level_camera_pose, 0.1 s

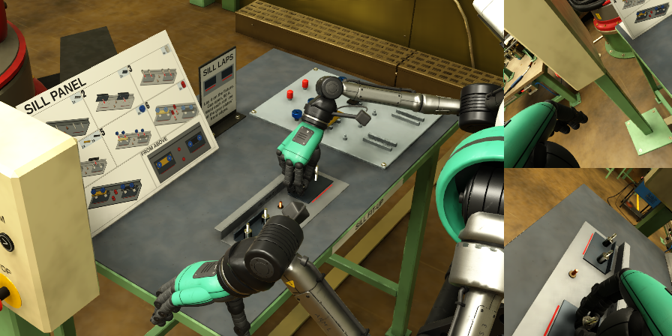R 115 1016 1338, 0 100 -1, -63 0 -77, 7, tips 15 36 124, 23 58 125, 6 57 125, -10 43 56, -22 42 51. L -54 800 741, 0 100 0, 88 0 -47, 96, tips 15 12 123, 21 -106 124, 4 -106 125, -13 -107 122, -28 -104 102. Base. Camera 1029, 0 59 81, 100 -1 0
R529754584500600499437500423007t500500500i500500500m500500500r500500500l500500500 L486700435500600500588500453096t500500500i500500500m500500500r500500500l500500500 B500500500

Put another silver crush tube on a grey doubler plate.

R529754584500600499437500423000t500507498i499496499m500497499
